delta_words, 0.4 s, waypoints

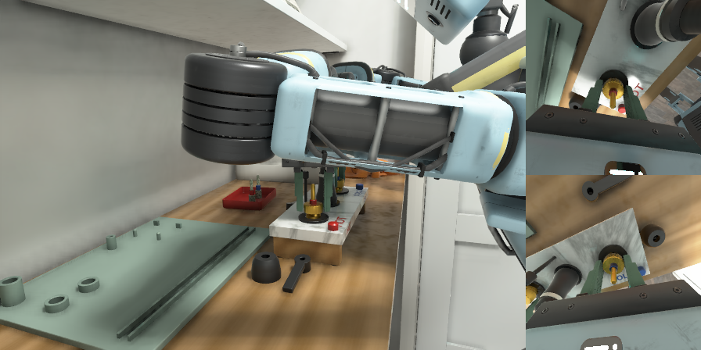R 166 196 830, 1 100 0, 54 -1 84, 36. L 86 196 643, -1 100 0, 99 1 -11, 38. Base. Camera 287, -1 21 98, 100 3 0

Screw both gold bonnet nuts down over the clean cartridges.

R right 0 ccw 27 open 13 L right 0 ccw 27 open 11 B500500500
